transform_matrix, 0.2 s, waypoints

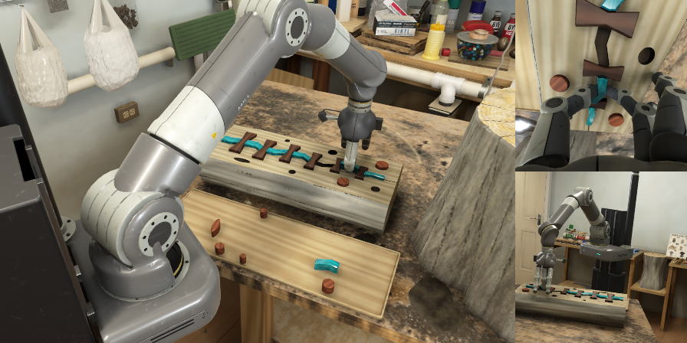R 713 205 137, 4 4 -100, 76 65 6, 12, tips 0 -18 176, 30 95 176, 0 18 178, -30 101 175. Base. Camera -34 -510 794, 43 70 -57, 85 -52 0
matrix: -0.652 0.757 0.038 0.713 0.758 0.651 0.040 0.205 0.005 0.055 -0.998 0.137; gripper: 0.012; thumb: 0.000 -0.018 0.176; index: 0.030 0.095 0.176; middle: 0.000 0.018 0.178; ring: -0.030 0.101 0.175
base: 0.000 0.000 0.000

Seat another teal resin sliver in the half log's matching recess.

matrix: -0.652 0.757 0.038 0.713 0.758 0.651 0.040 0.205 0.005 0.055 -0.998 0.136; gripper: 0.018; thumb: 0.000 -0.021 0.176; middle: 0.000 0.021 0.178; ring: -0.030 0.103 0.174
